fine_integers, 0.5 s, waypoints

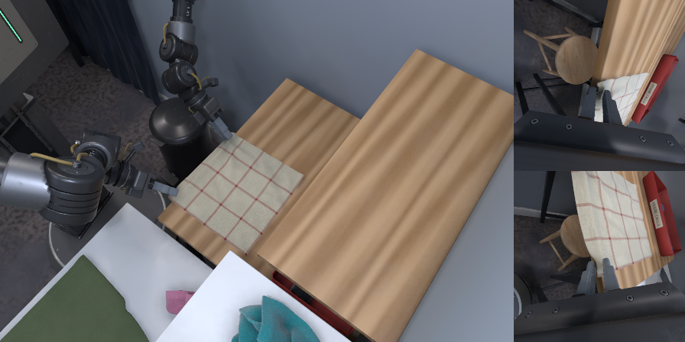R 411 49 817, 70 30 -65, 70 -14 70, 15. L 458 273 814, 68 -13 -72, 71 -14 69, 13. Base. Camera 858 -269 1842, -23 41 -88, 90 44 -3
41089,4943,81704,18509,18277,11233,1451,45829,27301,81420,19160,15682,6354,1316,0,0,0

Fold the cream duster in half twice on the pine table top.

41100,4958,81590,18514,18268,11241,817,45833,27322,81232,19124,15673,6345,725,-7,0,1
